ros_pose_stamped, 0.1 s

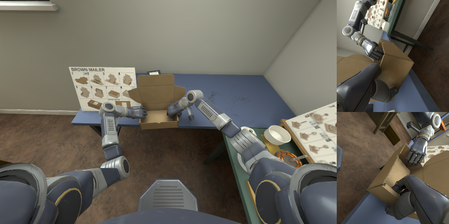R 543 -41 806, 21 -8 -98, -4 99 -9, 26, tips 15 21 125, 21 62 126, 4 62 126, -13 60 122, -28 63 109. L 548 178 801, 49 -16 -86, 8 99 -14, 4, tips 16 -37 124, 21 -56 124, 3 -55 126, -12 -55 121, -27 -57 108. Base. Head 0 53. Camera 103 -1 1434, 61 0 -79, 0 -100 0
right_pose: {position: {x: 0.5432, y: -0.0412, z: 0.8063}, orientation: {x: -0.026, y: 0.993, z: -0.044, w: 0.103}}
right_gripper: {position: 0.0261}
right_thumb: {thumb_x: 0.0153, thumb_y: 0.0207, thumb_z: 0.1246}
right_index: {index_x: 0.0211, index_y: 0.0621, index_z: 0.1263}
right_middle: {middle_x: 0.0040, middle_y: 0.0616, middle_z: 0.1259}
right_ring: {ring_x: -0.0128, ring_y: 0.0605, ring_z: 0.1215}
right_little: {little_x: -0.0277, little_y: 0.0625, little_z: 0.1092}
left_pose: {position: {x: 0.5483, y: 0.1781, z: 0.8010}, orientation: {x: 0.022, y: 0.963, z: -0.077, w: 0.257}}
left_gripper: {position: 0.0035}
left_thumb: {thumb_x: 0.0161, thumb_y: -0.0368, thumb_z: 0.1235}
left_index: {index_x: 0.0213, index_y: -0.0560, index_z: 0.1237}
left_middle: {middle_x: 0.0035, middle_y: -0.0546, middle_z: 0.1255}
left_ring: {ring_x: -0.0122, ring_y: -0.0550, ring_z: 0.1214}
left_little: {little_x: -0.0268, little_y: -0.0571, little_z: 0.1085}
base: {forward: 0.0000, left: 0.0000, turn_left: 0.000}
head: {pan: 0.001, tilt: 0.918}

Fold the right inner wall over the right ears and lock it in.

right_pose: {position: {x: 0.5448, y: -0.0437, z: 0.8049}, orientation: {x: -0.029, y: 0.994, z: -0.026, w: 0.103}}
right_gripper: {position: 0.0092}
right_thumb: {thumb_x: 0.0163, thumb_y: 0.0387, thumb_z: 0.1206}
right_index: {index_x: 0.0201, index_y: 0.0541, index_z: 0.1233}
right_middle: {middle_x: 0.0040, middle_y: 0.0586, middle_z: 0.1239}
right_ring: {ring_x: -0.0128, ring_y: 0.0571, ring_z: 0.1215}
right_little: {little_x: -0.0277, little_y: 0.0590, little_z: 0.1092}
left_pose: {position: {x: 0.5484, y: 0.1783, z: 0.7800}, orientation: {x: 0.023, y: 0.958, z: -0.066, w: 0.278}}
left_gripper: {position: 0.0000}
left_thumb: {thumb_x: 0.0198, thumb_y: -0.0685, thumb_z: 0.1073}
left_index: {index_x: 0.0200, index_y: -0.0450, index_z: 0.1188}
left_middle: {middle_x: 0.0045, middle_y: -0.0439, middle_z: 0.1205}
left_ring: {ring_x: -0.0115, ring_y: -0.0507, ring_z: 0.1199}
left_little: {little_x: -0.0275, little_y: -0.0563, little_z: 0.1089}
base: {forward: 0.0000, left: -0.0001, turn_left: 0.000}
